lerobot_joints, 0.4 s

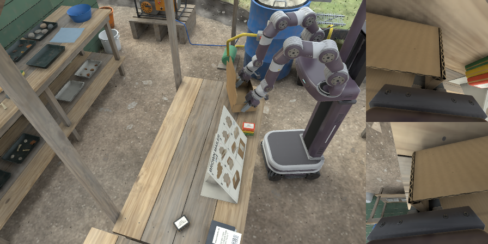R joints -12 34 40 93 17 -20 -8, 521 -109 47, 54 2 -84, -5 100 -1, 13. L joints -12 33 39 96 21 -23 -7, 510 126 48, 55 3 -84, -5 100 0, 13. Torso joints 785. Base. Camera 799 1260 1288, 6 -65 -76, -100 0 -8
{"right_j1.pos": -12.5, "right_j2.pos": 33.6, "right_j3.pos": 40.4, "right_j4.pos": 92.5, "right_j5.pos": 16.9, "right_j6.pos": -19.6, "right_j7.pos": -8.1, "right_grip.pos": 14, "left_j1.pos": -11.9, "left_j2.pos": 33.2, "left_j3.pos": 39.5, "left_j4.pos": 96.5, "left_j5.pos": 20.8, "left_j6.pos": -23.0, "left_j7.pos": -6.8, "left_grip.pos": 14, "t1.pos": 785.1, "forward.pos": 0.0, "left.pos": 0.0, "turn_left.pos": 0.0}

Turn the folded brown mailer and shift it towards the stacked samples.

{"right_j1.pos": -12.5, "right_j2.pos": 34.6, "right_j3.pos": 40.7, "right_j4.pos": 91.8, "right_j5.pos": 16.5, "right_j6.pos": -20.1, "right_j7.pos": -7.6, "right_grip.pos": 8, "left_j1.pos": -11.9, "left_j2.pos": 34.2, "left_j3.pos": 39.8, "left_j4.pos": 95.8, "left_j5.pos": 20.3, "left_j6.pos": -23.4, "left_j7.pos": -6.4, "left_grip.pos": 9, "t1.pos": 785.0, "forward.pos": 0.0, "left.pos": -0.1, "turn_left.pos": 0.0}
